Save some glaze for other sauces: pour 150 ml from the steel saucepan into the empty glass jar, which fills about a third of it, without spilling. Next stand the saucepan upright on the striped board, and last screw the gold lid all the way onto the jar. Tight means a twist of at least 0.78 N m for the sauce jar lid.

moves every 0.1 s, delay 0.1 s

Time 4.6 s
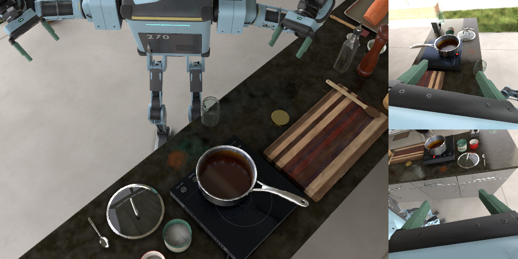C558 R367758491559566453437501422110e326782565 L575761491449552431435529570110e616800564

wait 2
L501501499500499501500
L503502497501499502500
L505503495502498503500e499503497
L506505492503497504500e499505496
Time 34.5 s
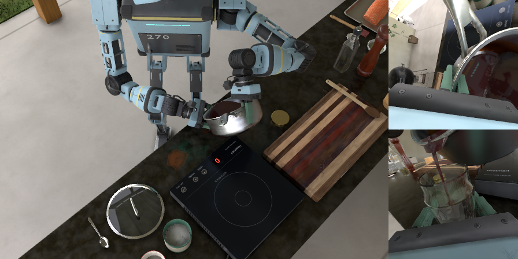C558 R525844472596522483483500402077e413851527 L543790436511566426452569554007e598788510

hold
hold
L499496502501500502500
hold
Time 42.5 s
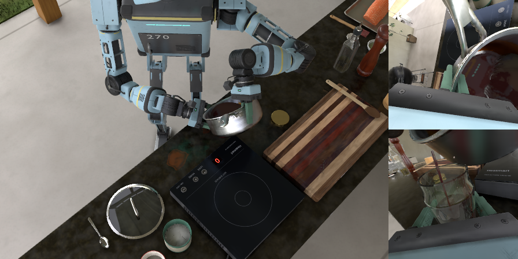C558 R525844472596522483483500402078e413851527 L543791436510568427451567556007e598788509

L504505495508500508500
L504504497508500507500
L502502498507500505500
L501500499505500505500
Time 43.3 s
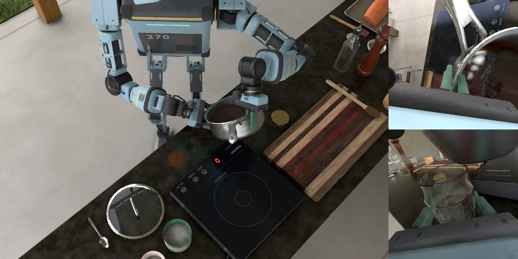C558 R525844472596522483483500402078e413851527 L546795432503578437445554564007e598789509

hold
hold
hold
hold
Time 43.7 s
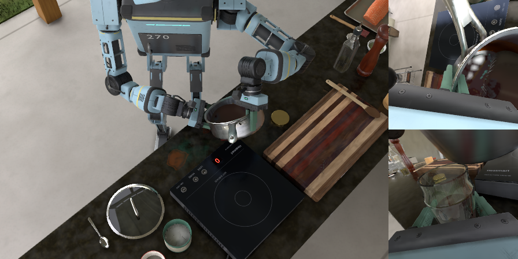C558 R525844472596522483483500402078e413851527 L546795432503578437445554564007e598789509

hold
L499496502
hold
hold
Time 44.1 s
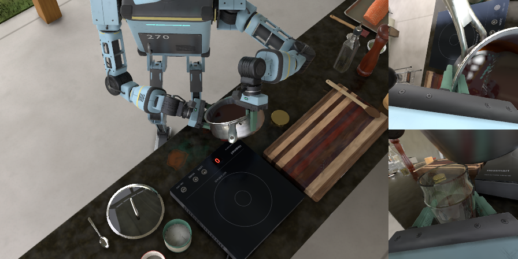C558 R525844472596522483483500402078e413851527 L546795432503578437445554564007e598789509

hold
hold
hold
hold
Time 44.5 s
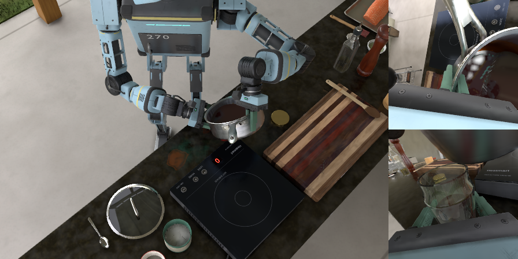C558 R525844472596522483483500402078e413851527 L546795432503578437445554564007e598789509

hold
hold
hold
hold
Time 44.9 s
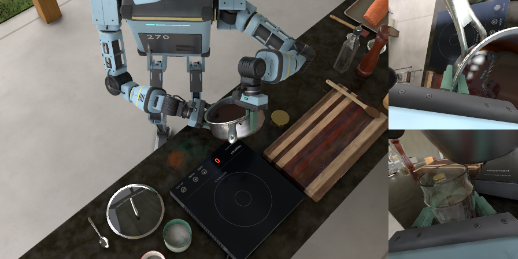C558 R525844472596522483483500402078e413851527 L546795432503578437445554564007e598789509

hold
L503501497505500505500
L507507492508500507500
L511512487511500509500
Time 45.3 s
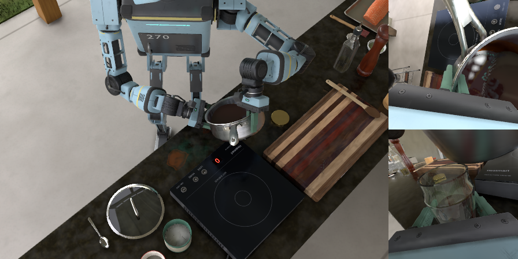C558 R525844472596522483483500402078e413851527 L547798430501581441444549566007e597790509

L512515484513500511500
L509517482513498512500
R499498501 L501517482513495512500
R498488501 L489515485511491511500
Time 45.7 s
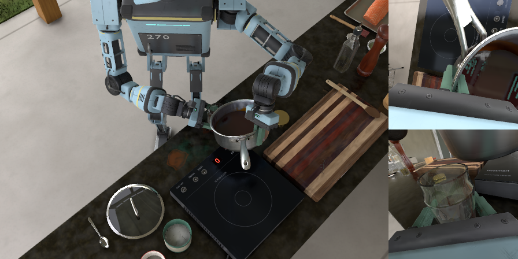C558 R525844472596522483483500402078e413851527 L551807421491589456436529572007e593791505

R496476501 L478512489510488510500
R491461500501500499500 L472511491509487510500
R486454500502500499500 L471510491509487510500
R481451499503500499500 L472511492509487510500
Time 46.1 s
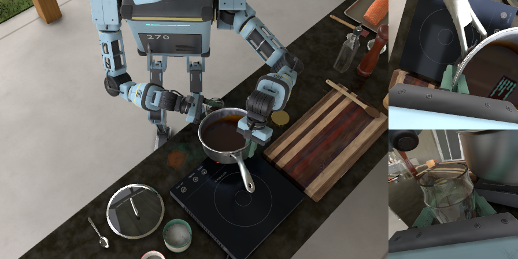C558 R522830472596523483483502402078e412848524 L541814415489593464421514560007e583794497

R478452498504500499500 L473511493508487510500
R476452498504499499500 L475513495507487510500
R477453497505499498500 L477514497506487510500
R480459492510500498500 L480515499506487510500
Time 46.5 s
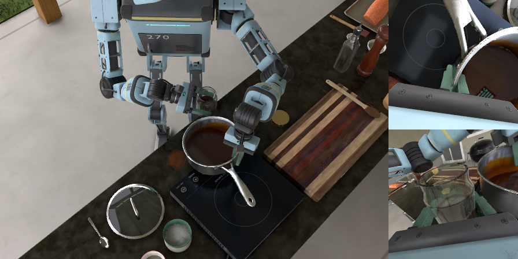C558 R513812471596523485483508402078e410845518 L532821412488594469411503545007e576795493

R483467486515500497500 L483514500505487510500
R488476481517500497500 L486511501503490509500
R492483480517500497500 L489507502502493508500
R494487481518500497500 L493501502
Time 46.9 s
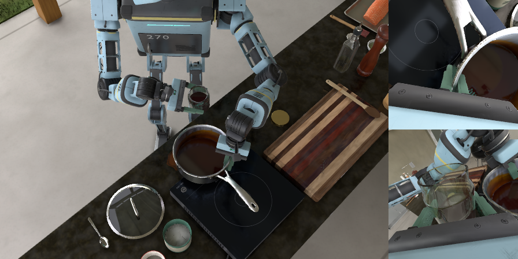C558 R506800464597522490484530406078e409838510 L525828411486595471404494528007e571800491

R494489481519501496500e509492492 L498496502501499505500
R495492481518501496500e510493493
R498497481518500497500
R499499482518500497500
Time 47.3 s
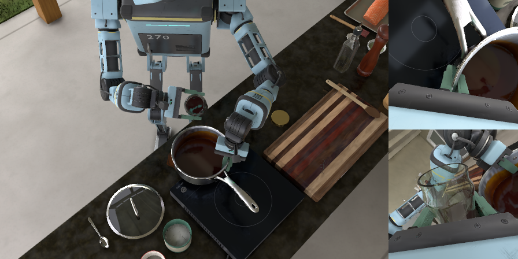C558 R504796454598518497487559420078e413833505 L524829411485595472404492526007e570801491

R499500483518501497500
R499500487517501497500
R500499491516500497500
R500500495513500498500
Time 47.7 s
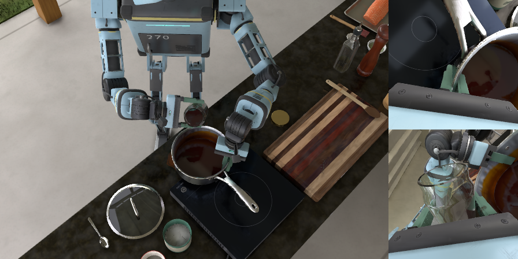C558 R504797448599514501489578439078e416830503 L524829411485595472404492526007e570801491

R499499497510500498500
R499498499508500498500
R500498500506500499500
R500499501504500500500
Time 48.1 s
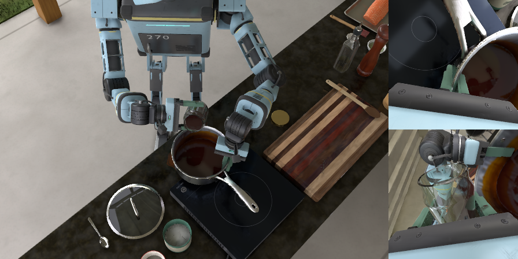C558 R504797447599511502491586449078e417830503 L524829411485595472404492526007e570801491

R500499501
hold
hold
hold
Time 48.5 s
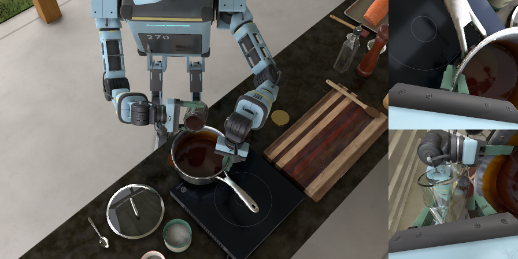C558 R504797446599512503491587451078e417830503 L524829411485595472404492526007e570801491

hold
R499498502
R499498503
hold
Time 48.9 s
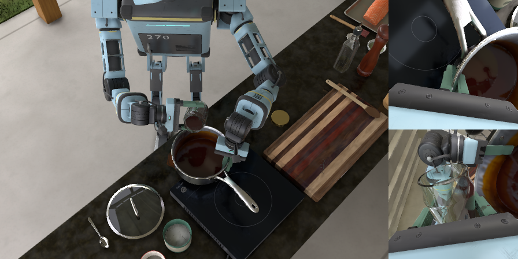C558 R504797447599512503491587451078e417830503 L524829411485595472404492526007e570801491

hold
hold
hold
hold
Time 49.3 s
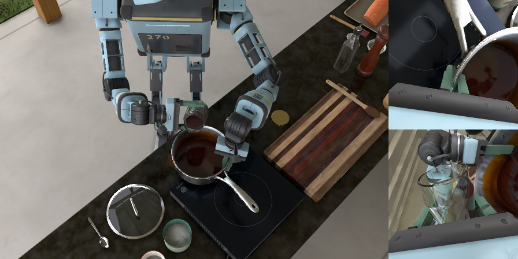C558 R504797447599512503491587451078e416830503 L524829411485595472404492526007e570801491

hold
hold
hold
hold
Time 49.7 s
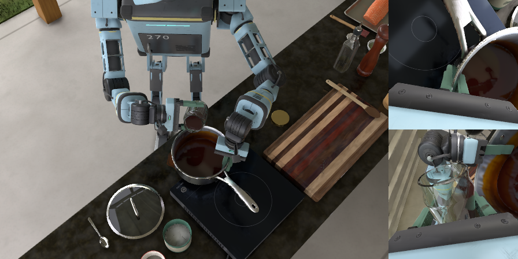C558 R504797447599512503491587451078e416830503 L524829411485595472404492526007e570801491

hold
hold
hold
hold
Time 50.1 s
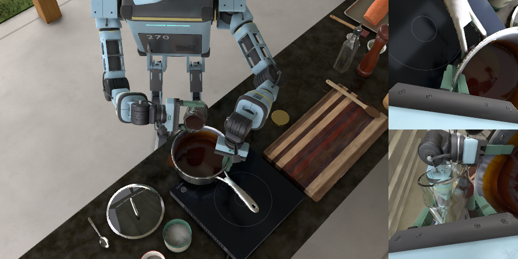C558 R504797447599512503491587451078e416830503 L524829411485595472404492526007e570801491

hold
hold
hold
hold
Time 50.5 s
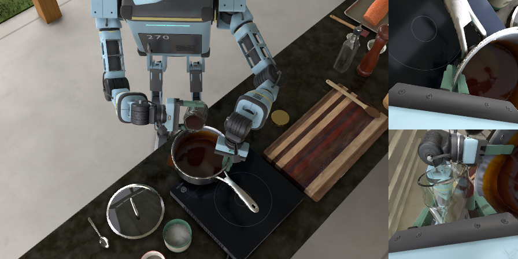C558 R504797447599512503491587451078e416830503 L524829411485595472404492526007e570801491

hold
R499497499501500499500
R498497495
R497496491502500499500
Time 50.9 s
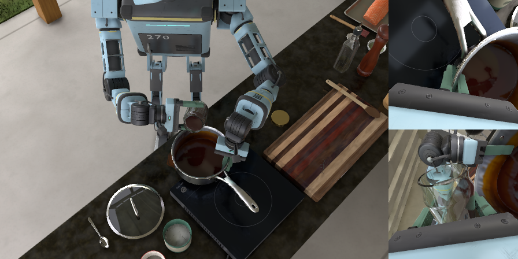C558 R504796446599511503492587452078e417829503 L524829411485595472404492526007e570801491

R497496489503500500500
R496496487503500500500
R496495487503500499500
R496495488504501499500
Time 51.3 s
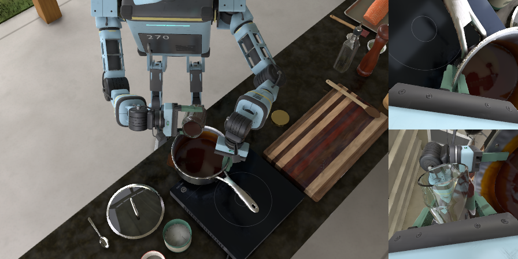C558 R502795440599510504493590456078e417825500 L524829411485595472404492526007e570801491

R497496489504501499500
R497496492503500499500
R498496495503500500500
hold
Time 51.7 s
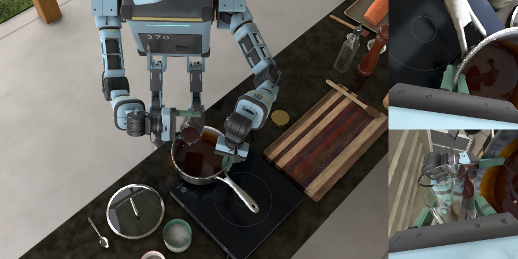C558 R501794435600509504493592461078e418822497 L524830411485595472404492526007e570801491

R500497501501500500500
R500498502501500499500
R500497501501500499500
R500498501501500500500
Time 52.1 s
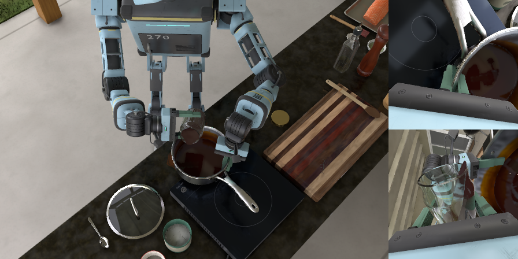C558 R501794435600508504494592462078e418822497 L524829411485595472404492526007e570801491

R499497502501500500500
R499498502501500500500
R499498501501500499500
R500498501501500499500
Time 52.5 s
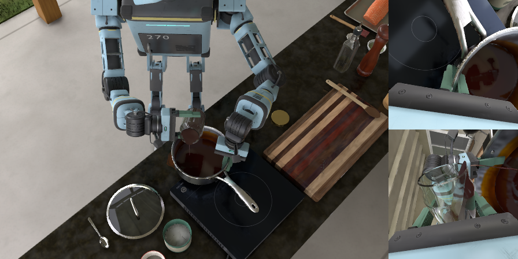C558 R501793435600508504494593464078e418822497 L524829411485595472404492526007e570801491

R500497502501500500500
R500497502501500500500
R500497502501500500500
R500498501
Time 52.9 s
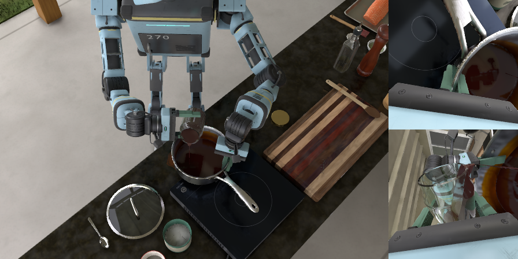C558 R501793435600508504494594466078e418821497 L524829411485595472404492526007e570801491

R500498501501500499500
R499498501502500499500
R499497502e504500501
R500497502501500500500
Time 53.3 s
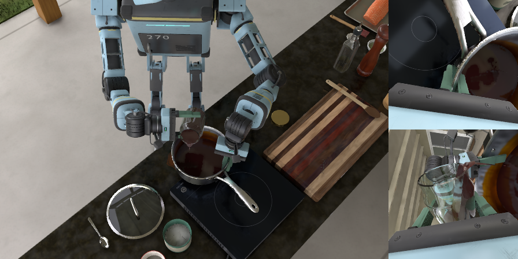C558 R501792435600507504494595468078e419821497 L524829411485595472404492526007e570801491

hold
hold
hold
R499498501
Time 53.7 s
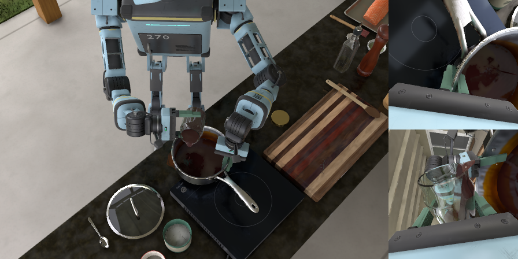C558 R501792435600507504494595469078e419821498 L524830411485595472404492526007e570800491

hold
hold
hold
hold
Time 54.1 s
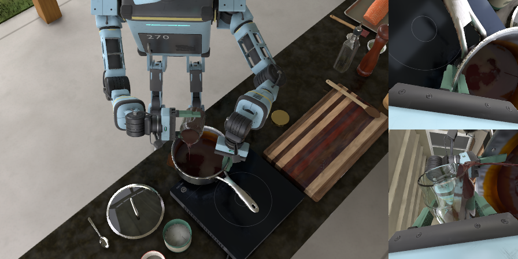C558 R501792435600507504494595468078e419821497 L524829411485595472404492526007e570800491

hold
hold
hold
hold
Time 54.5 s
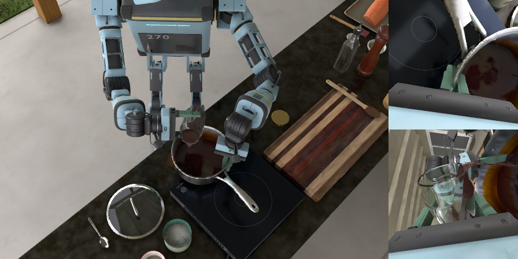C558 R501792435600507504494595468078e419821497 L524829411485595472404492526007e570800491

hold
hold
hold
hold
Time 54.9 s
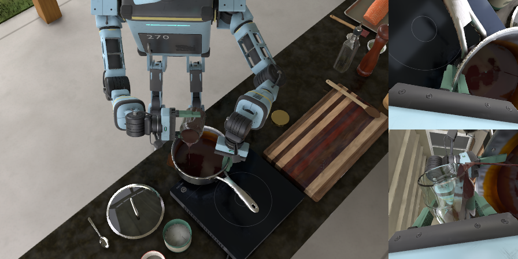C558 R501792435600507504494595468078e419821497 L524829411485595472404492526007e570800491

hold
hold
hold
hold
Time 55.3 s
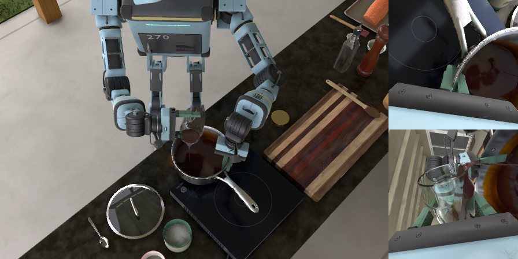C558 R501792435600507504494595468078e419821497 L524829411485595472404492526007e570800491

hold
hold
hold
hold
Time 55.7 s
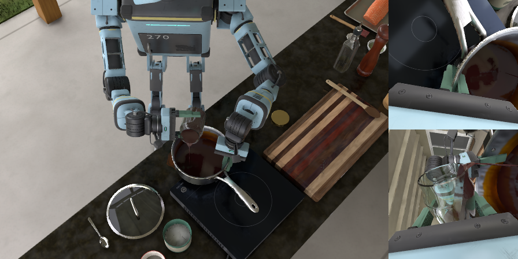C558 R501792435600507504494595468078e419821497 L524829411485595472404492526007e570800491

hold
hold
hold
hold
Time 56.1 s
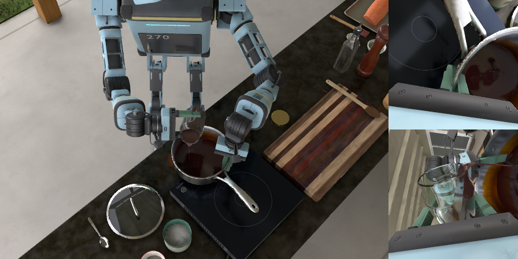C558 R501792435600507504494595468078e419821497 L524829411485595472404492526007e570800491

hold
hold
hold
hold
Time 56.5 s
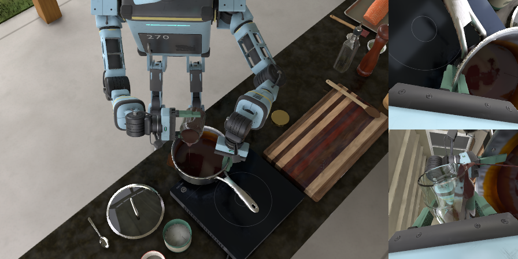C558 R501792435600507504494595468078e419821497 L524829411485595472404492526007e570800491

hold
hold
hold
hold
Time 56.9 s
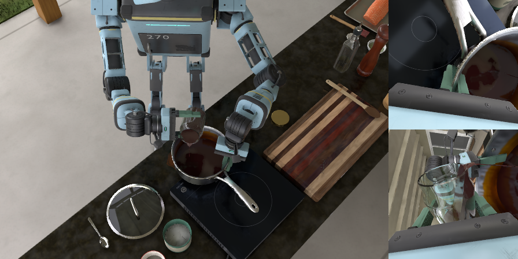C558 R501792435600507504494595468078e419821497 L524829411485595472404492526007e570800491

hold
hold
hold
hold
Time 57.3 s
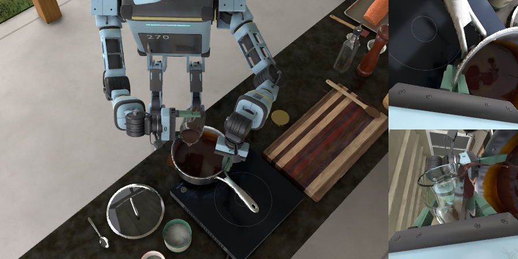C558 R501792435600507504494595468078e419821497 L524829411485595472404492526007e570800491

hold
hold
hold
hold
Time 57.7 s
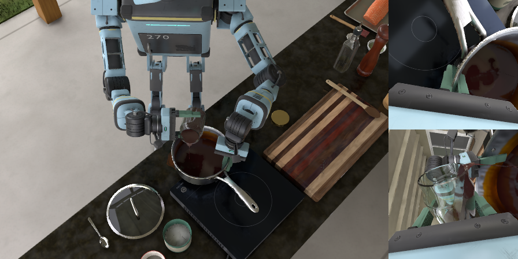C558 R501792435600507504494595468078e419821497 L524829411485595472404492526007e570800491

R500498501501500500500
R500497501502500500500
hold
R499497502501500499500
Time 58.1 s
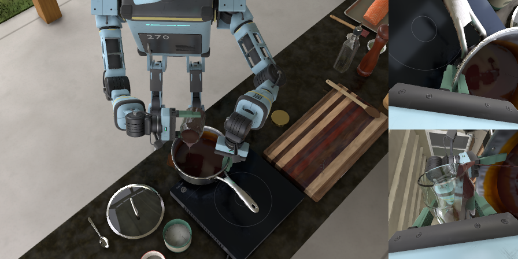C558 R501792435600507504494595470078e419821497 L524829411485595472404492526007e570800491

R499497502502500499500
hold
hold
hold
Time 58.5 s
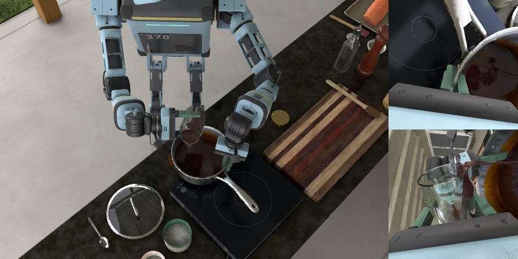C558 R501792435600506504495596472078e419821497 L524829411485595472404492526007e570800491

hold
hold
hold
hold
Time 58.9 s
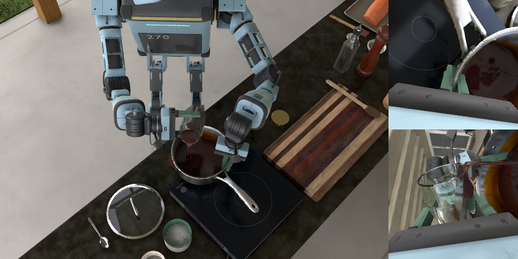C558 R501792435600506504495596472078e419821497 L524829411485595472404492526007e570800491

hold
hold
hold
hold
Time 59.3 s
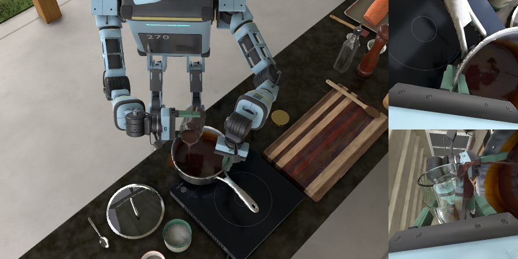C558 R501792435600506504495596472078e419821497 L524830411485595472404492526007e570800491

hold
hold
hold
hold
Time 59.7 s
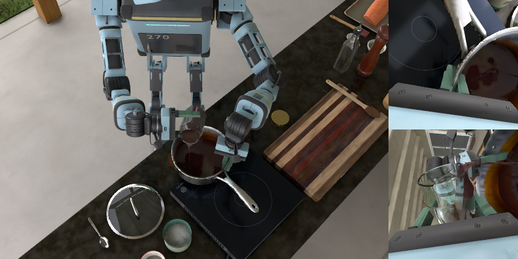C558 R501792435600506504495596472078e419821497 L524830411485595472404492526007e570800491

hold
hold
hold
hold
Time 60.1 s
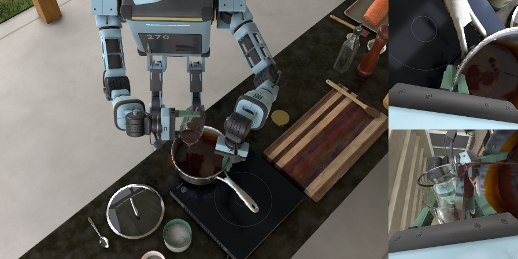C558 R501792435600506504495596472078e419821497 L524830411485595472404492526007e570800491

hold
hold
hold
hold
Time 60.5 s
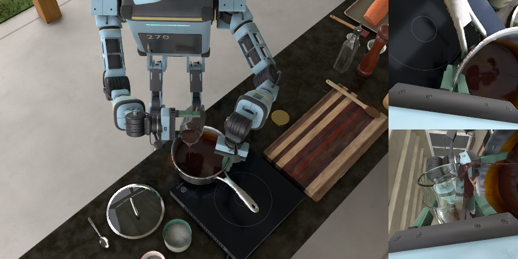C558 R501792435600506504495596472078e419821497 L524830411485595472404492526007e570800491

hold
hold
hold
hold
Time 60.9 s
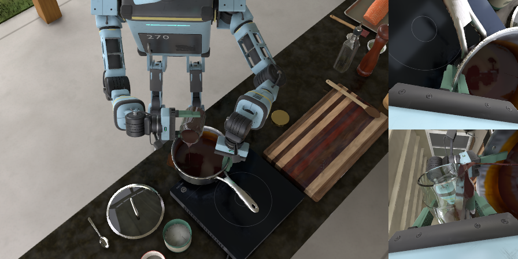C558 R501792435600506504495596472078e419821497 L524830411485595472404492526007e570800491

hold
hold
hold
hold
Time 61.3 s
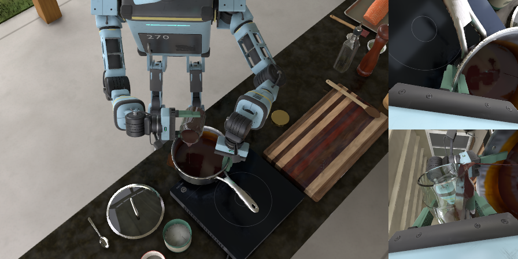C558 R501792435600506504495596472078e419821497 L524830411485595472404492526007e570800491

hold
hold
hold
hold
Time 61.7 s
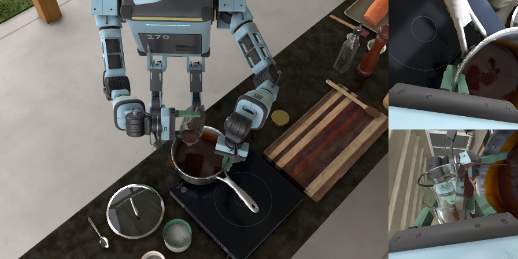C558 R501792435600506504495596472078e419821497 L524830411485595472404492526007e570800491

hold
hold
hold
hold
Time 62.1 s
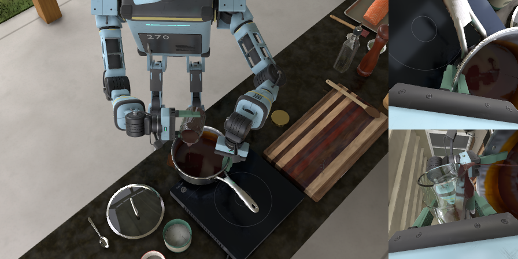C558 R501792435600506504495596472078e419821497 L524830411485595472404492526007e570800491

R500499501499500500500
R500500502495500501500
R500502502490500502500
R499502501485500502500
